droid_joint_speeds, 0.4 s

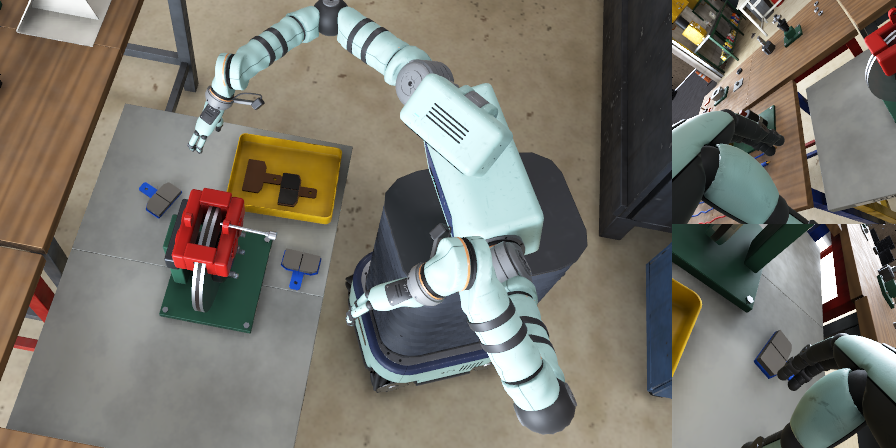R joints 53 75 -32 101 97 -71 12, 585 -323 117, 6 -15 -99, 77 63 -5, 58, tips 13 4 105, 18 75 105, 3 75 105. L joints 161 101 -85 115 157 -129 96, 377 290 490, 0 0 -100, -100 0 0, 81, tips 13 10 103, 18 -89 104, 3 -90 105. Torso joints 139. Base. Camera 622 639 1628, -17 -41 -90, -97 24 7

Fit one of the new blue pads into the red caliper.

[0.53, -0.25, -0.37, -0.29, -0.12, -0.55, 1.31, 0.28, 0.000, -0.016, 0.000, 0.000, 0.009, -0.001, 0.000, 0.005, -0.001, 0.00, 0.00, 0.00, 0.00, 0.00, 0.00, 0.00, 0.00, 0.000, 0.000, 0.000, 0.000, 0.000, 0.000, 0.000, 0.000, 0.000, 0.000, 0.000, 0.000, 0.000]
